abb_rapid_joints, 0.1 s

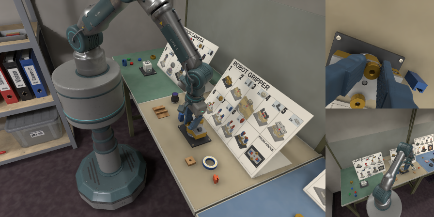R joints 60 47 92 4 48 -67, 327 -488 75, -1 14 -99, -7 99 14, 21. Torso joints 255. Base. Camera -60 -1055 706, 33 70 -63, 91 -42 0
MoveAbsJ [60.1,46.8,92.3,4.4,48.0,-67.1], vmax, fine, tool0;
g_MoveTo 20.5;
Set_torso [255.0];
Set_base [0.0,0.0,0.0];

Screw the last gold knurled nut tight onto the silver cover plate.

MoveAbsJ [61.2,45.9,94.1,9.3,44.5,-41.9], vmax, fine, tool0;
g_MoveTo 15.8;
Set_base [0.0,0.2,0.0];
